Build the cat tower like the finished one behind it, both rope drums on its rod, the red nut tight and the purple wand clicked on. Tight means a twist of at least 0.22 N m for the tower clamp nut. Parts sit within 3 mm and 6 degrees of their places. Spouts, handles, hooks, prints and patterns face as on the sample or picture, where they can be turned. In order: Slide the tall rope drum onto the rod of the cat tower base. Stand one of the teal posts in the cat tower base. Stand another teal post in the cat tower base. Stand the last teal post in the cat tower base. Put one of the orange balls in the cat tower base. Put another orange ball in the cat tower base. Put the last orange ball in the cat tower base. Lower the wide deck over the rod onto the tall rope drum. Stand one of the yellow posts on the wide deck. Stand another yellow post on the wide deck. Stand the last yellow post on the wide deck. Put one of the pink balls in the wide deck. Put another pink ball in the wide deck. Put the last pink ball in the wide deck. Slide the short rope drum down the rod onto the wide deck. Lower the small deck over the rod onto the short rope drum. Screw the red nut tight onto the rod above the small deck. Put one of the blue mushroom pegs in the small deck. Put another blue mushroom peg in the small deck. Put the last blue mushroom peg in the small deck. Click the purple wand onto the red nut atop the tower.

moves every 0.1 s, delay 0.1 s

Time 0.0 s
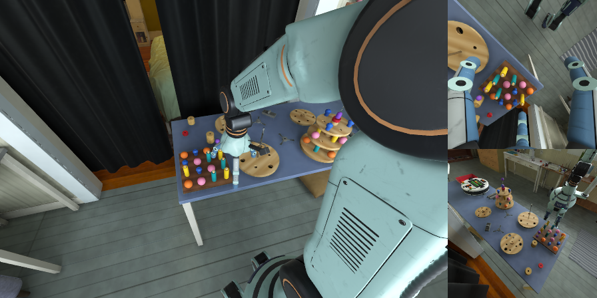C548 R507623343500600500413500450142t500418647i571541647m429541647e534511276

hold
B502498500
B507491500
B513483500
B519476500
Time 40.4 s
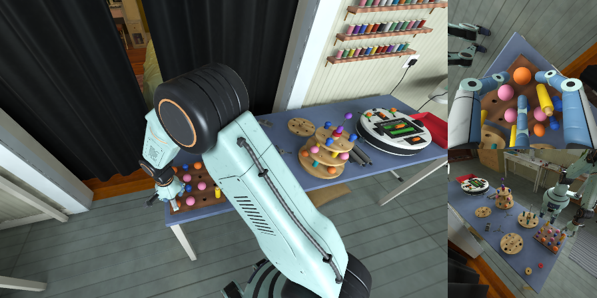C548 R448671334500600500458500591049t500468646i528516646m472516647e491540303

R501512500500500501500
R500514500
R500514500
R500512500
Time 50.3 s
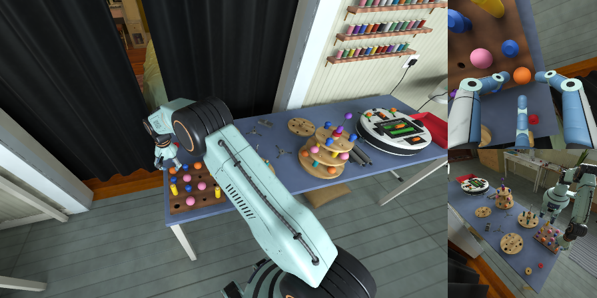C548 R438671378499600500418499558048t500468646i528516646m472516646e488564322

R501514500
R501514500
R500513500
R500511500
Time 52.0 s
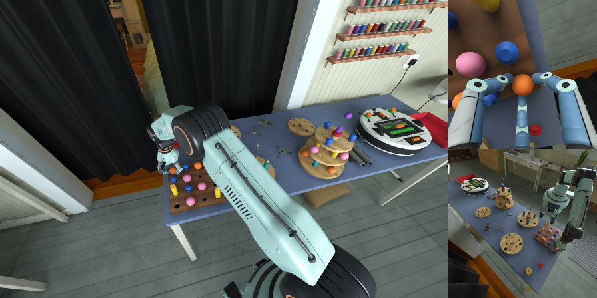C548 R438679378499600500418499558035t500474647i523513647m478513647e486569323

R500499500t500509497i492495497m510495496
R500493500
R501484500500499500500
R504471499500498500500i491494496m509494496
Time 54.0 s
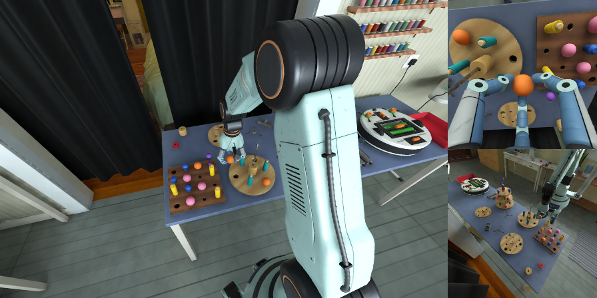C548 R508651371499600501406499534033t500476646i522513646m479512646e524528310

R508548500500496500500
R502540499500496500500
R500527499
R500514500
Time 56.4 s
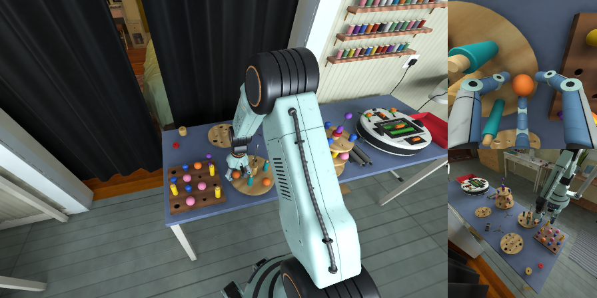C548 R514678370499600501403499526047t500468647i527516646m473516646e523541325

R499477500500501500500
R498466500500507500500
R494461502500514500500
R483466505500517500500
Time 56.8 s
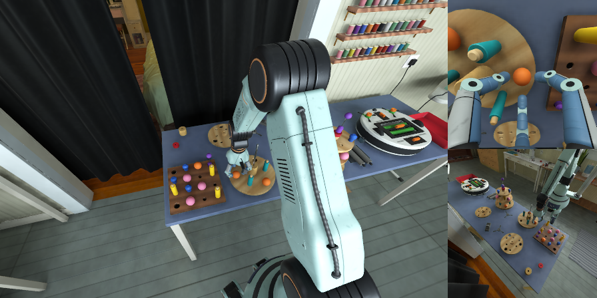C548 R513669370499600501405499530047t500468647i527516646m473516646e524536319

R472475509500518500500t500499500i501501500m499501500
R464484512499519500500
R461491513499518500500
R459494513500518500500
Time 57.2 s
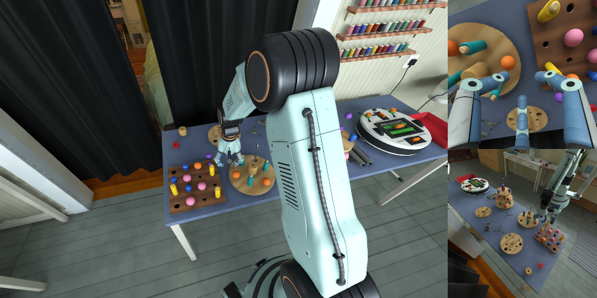C548 R502657374499600501417499555048t500468647i528516646m472516646e521532315

R459494513501519500500
R460496512500519500500
R460499513500518501500
R461507513500518501500
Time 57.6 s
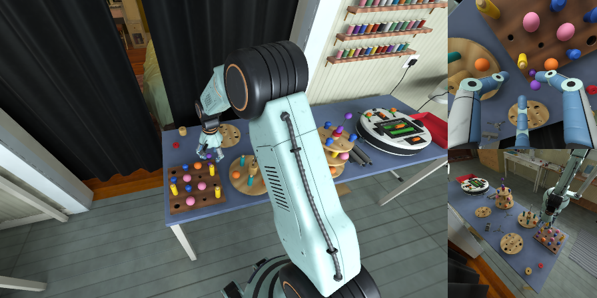C548 R484654379500600500436500576049t500467647i528516646m472516646e513538317

R464516511500518500500
R473527508501518500500
R482534506501518501500
R491530503501514501500
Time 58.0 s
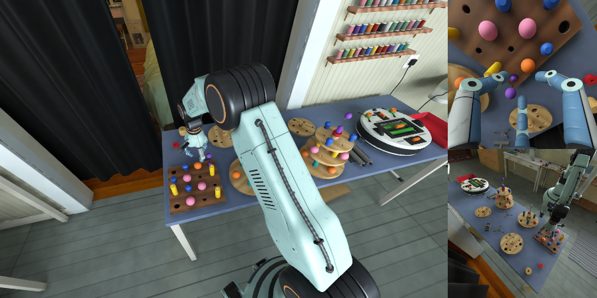C548 R469661384501600500459500591049t500467647i528516646m472516646e505548322

R497522501501510501500
R500512500
R501504500500501500500
hold
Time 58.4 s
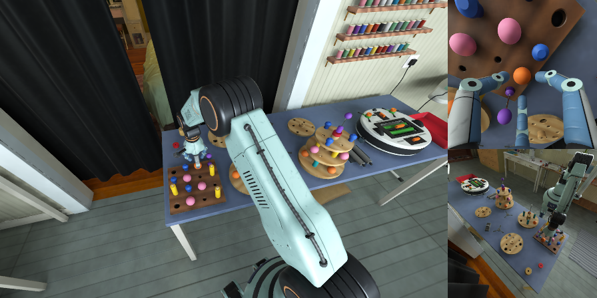C548 R467671385500600501474499597049t500467647i528516646m472516646e502555326

hold
R500505500
R500511500
R500515500
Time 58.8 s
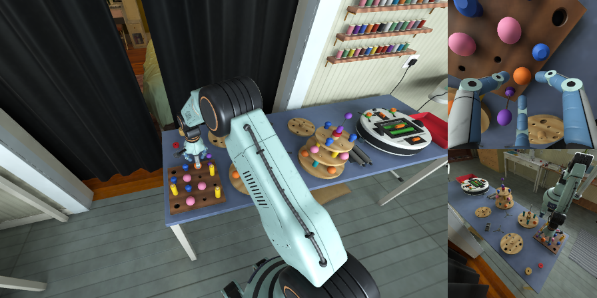C548 R467672385500600501474499597049t500467647i528516646m472516646e502555326

R500515500
R500513500
R500510500
R500505500
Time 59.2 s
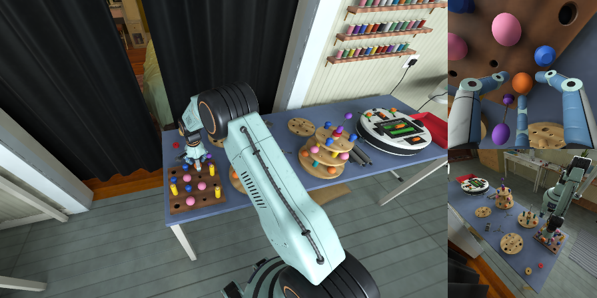C548 R467678385500600501474499597049t500467647i528516646m472516646e501559328

hold
Rt500505500i497498500m504498500
R500500500
Rt500505500m504498500
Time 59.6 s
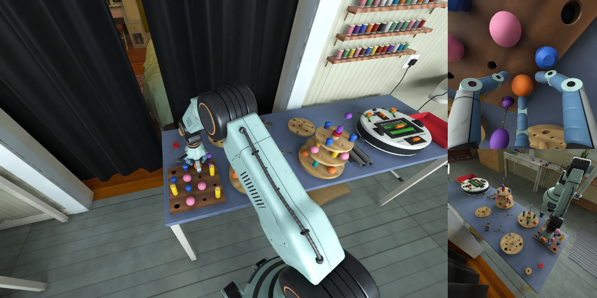C548 R467679385500600501474499597048t500468647i528516646m472516646e500560328

Rt500505500i497498500m504497500
Rt500505500i497498500m504497500
Rt500505500i497498500
Rt500500499i497498501m499500500
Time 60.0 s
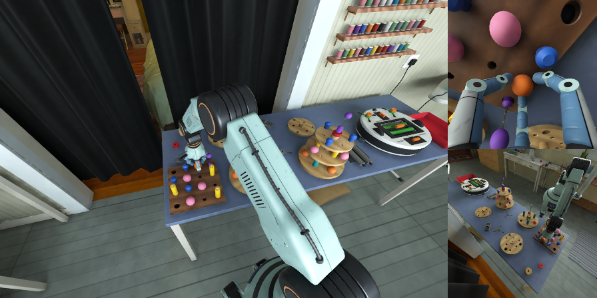C548 R467679385500600501474499597037t500474647i524514646m477513647e500560328

Ri497498501m499500500
Rt500500499i496498500
Rt500505499i496498498m506497498
Rt500509498i493496497m509495497
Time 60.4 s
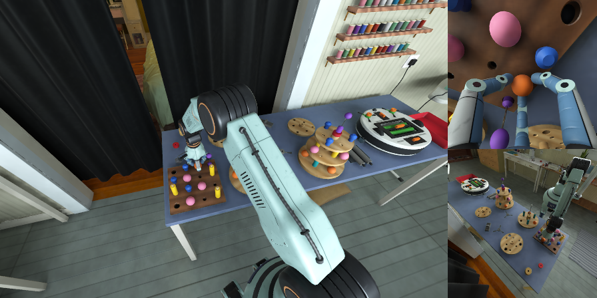C548 R467679385500600501474499597036t500474646i522513647m476513647e500560328

Rt500508498i495497497
R500499500i493496497m508495497
R500493500t500508497i492495496m509494496
R500485500500501500500m509493496
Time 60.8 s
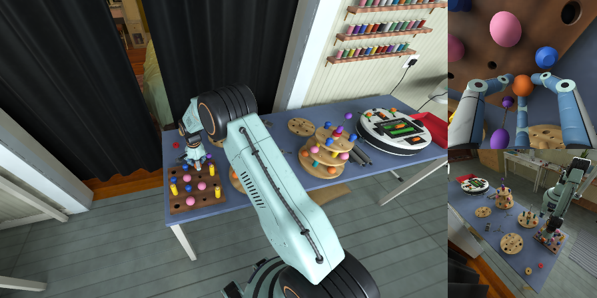C548 R467679385500600501474499597034t500476646i522513646m478513646e500560328

R501472500
R502461500500501500500
R507455503
R515456506499501500500
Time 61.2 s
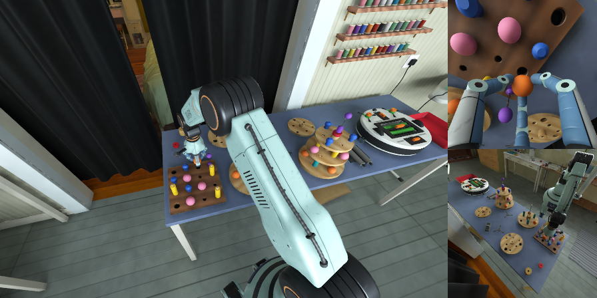C548 R467668385500600501475499597033t500476646i521512646m478513646e503553325

R527466511499502500500i491494496m510493496
R537477515t500510496i490493495m511492495
R543491517500501500500
R546501518500501500500
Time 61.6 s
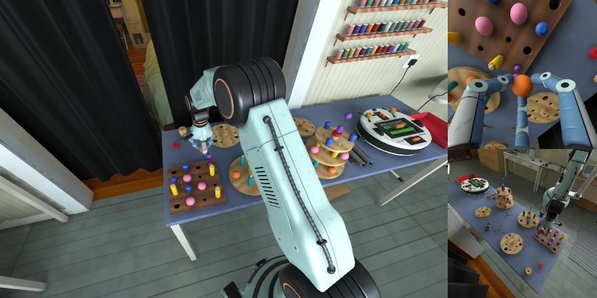C548 R478652389499600501477499597033t500476646i521512646m478513646e511544322

R546507519
R547508518500502499500
R547508515
R548508512500501500500
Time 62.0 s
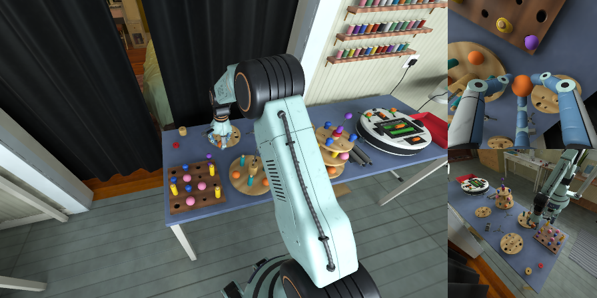C548 R499654397499600500479500598033t500476646i521512646m478512646e520545326

R549509507500501500500
R549508501
R548508493501501499500
R546510488500502499500
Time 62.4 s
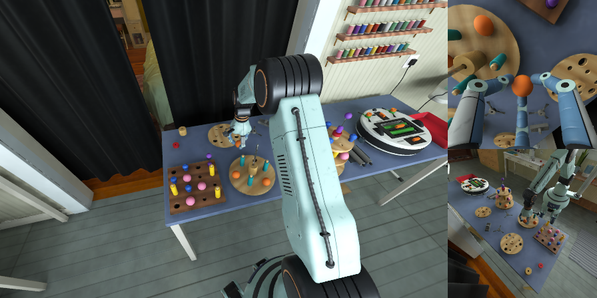C548 R520658400499600500480499598033t500476646i521512646m478512646e529545329

R539520487500502500500
R529530489m512492494
R516531494
R506524498500501499500m512492495
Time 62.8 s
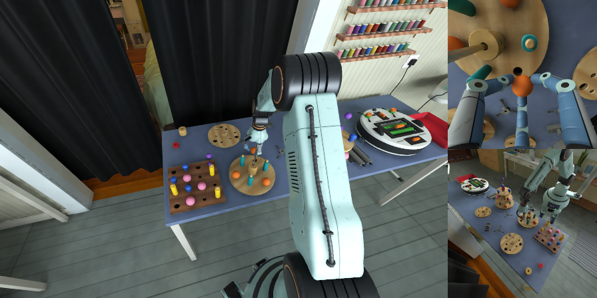C548 R538667395499600501483499598033t500476646i521512646m478512646e536545331

R501513499i490493495
hold
hold
hold
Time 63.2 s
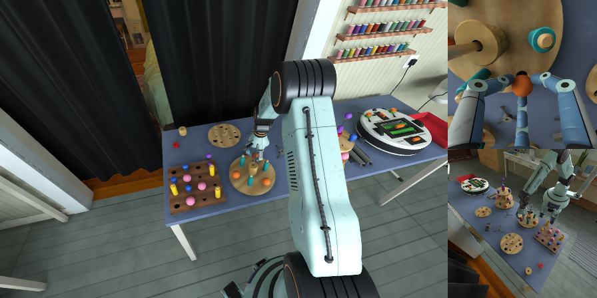C548 R539673395500600501484499599033t500476646i521512646m478512646e537549333

R500505500
R500510500
R500511500
R500509500
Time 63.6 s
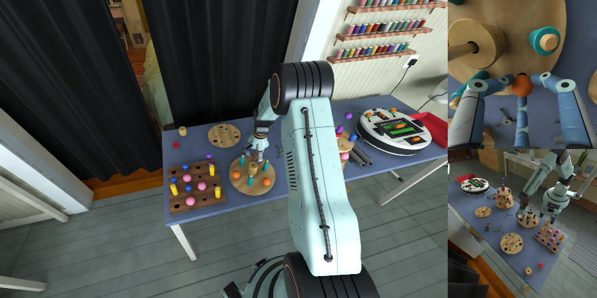C548 R539676394500600501484499599033t500476646i521512646m478512646e537550334

R500505500
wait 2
Rt500505498i495496498m506495498
Rt500499500i499500500m500499500
Rt500498500i502501500m498501500
Rt500496500i503502500m496502500
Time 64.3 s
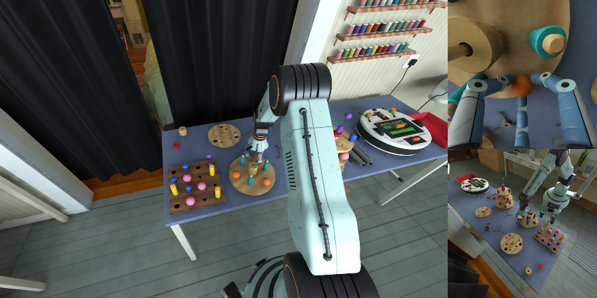C548 R539678395500600501484499599034t500475647i522512646m478513646e537551335

Rt500494500i505503500m495503500
Ri505503500
Ri503502500m498501500
hold
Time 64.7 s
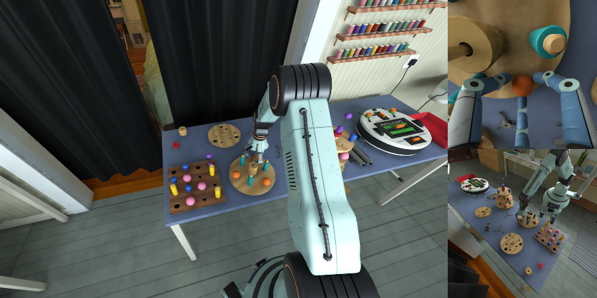C548 R539678394500600501484499599045t500469647i526515646m473515647e537551335

R500494500
R500484500i500500501
R497475505500499500500
R493471515
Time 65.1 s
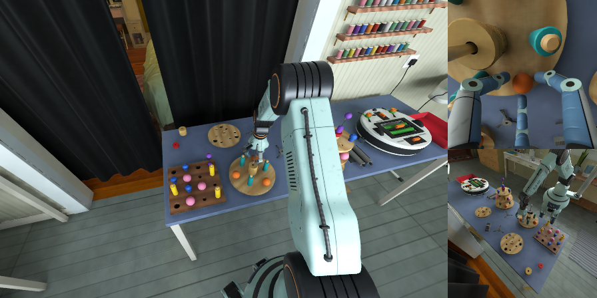C548 R539675394500600501484499599047t500468647i528516646m473515647e537549334

R487478527500498500500t500488500i510506500m490506500
R482492538500498500500t500476500i520512500m479512500
R477502544500498500500t500466500i529517500m470518500
R474505544500497500500t500470500i528517500m471517500
